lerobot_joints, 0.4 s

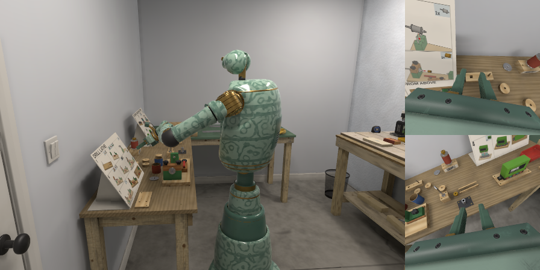R joints 61 93 -84 125 42 -31 -118, 442 -395 204, 75 16 -65, 21 -98 0, 29. L joints 60 25 -75 89 32 -88 -75, 621 135 165, 81 14 -57, 17 -99 0, 30. Torso joints 438. Base. Camera -294 1417 619, 36 -90 -24, -93 -37 -1
{"right_j1.pos": 61.1, "right_j2.pos": 92.7, "right_j3.pos": -84.0, "right_j4.pos": 124.6, "right_j5.pos": 41.9, "right_j6.pos": -31.0, "right_j7.pos": -118.5, "right_grip.pos": 26, "left_j1.pos": 59.7, "left_j2.pos": 24.5, "left_j3.pos": -75.0, "left_j4.pos": 89.3, "left_j5.pos": 31.9, "left_j6.pos": -87.9, "left_j7.pos": -75.0, "left_grip.pos": 27, "t1.pos": 437.8, "forward.pos": 0.0, "left.pos": 0.0, "turn_left.pos": 0.0}

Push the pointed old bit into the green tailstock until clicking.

{"right_j1.pos": 61.1, "right_j2.pos": 92.8, "right_j3.pos": -84.0, "right_j4.pos": 124.8, "right_j5.pos": 41.8, "right_j6.pos": -31.0, "right_j7.pos": -118.4, "right_grip.pos": 26, "left_j1.pos": 59.7, "left_j2.pos": 24.6, "left_j3.pos": -75.0, "left_j4.pos": 89.4, "left_j5.pos": 31.9, "left_j6.pos": -88.0, "left_j7.pos": -74.9, "left_grip.pos": 27, "t1.pos": 437.8, "forward.pos": 47.7, "left.pos": -50.0, "turn_left.pos": 0.2}
